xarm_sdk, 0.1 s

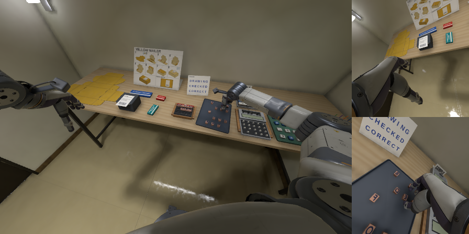R 627 -490 39, 0 0 -100, 87 -49 0, 19, tips 15 23 124, 16 71 125, 6 44 74, -10 41 66, -21 39 59. L 518 260 257, 0 0 -100, -100 0 0, 96, tips 15 12 123, 21 -106 124, 4 -106 125, -13 -107 122, -28 -104 102. Base. Camera 127 -21 573, 66 -18 -73, -26 -96 0
right.set_servo_cartesian([627.5, -490.0, 39.2, -179.9, 0.1, 60.4])
right.set_gripper_position(173)
right.move_thumb(15.2, 22.9, 124.2)
right.move_index(15.5, 71.0, 125.1)
right.move_middle(6.2, 43.7, 74.2)
right.move_ring(-10.1, 40.5, 66.0)
right.move_little(-21.2, 39.3, 59.4)
left.set_servo_cartesian([517.6, 260.0, 256.8, -180.0, 0.0, -90.0])
left.set_gripper_position(850)
left.move_thumb(15.0, 12.0, 123.1)
left.move_index(21.1, -105.6, 124.2)
left.move_middle(4.0, -106.2, 125.3)
left.move_ring(-12.6, -106.9, 121.5)
left.move_little(-28.2, -104.4, 102.2)
base.move(0.0, 0.0, 0.0)

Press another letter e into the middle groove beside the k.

right.set_servo_cartesian([627.7, -489.1, 32.2, -179.9, 0.1, 59.9])
right.set_gripper_position(143)
right.move_thumb(15.2, 26.9, 124.2)
right.move_index(15.5, 67.0, 125.1)
right.move_middle(6.6, 43.5, 74.2)
right.move_ring(-10.2, 40.2, 65.5)
right.move_little(-21.5, 39.2, 58.6)
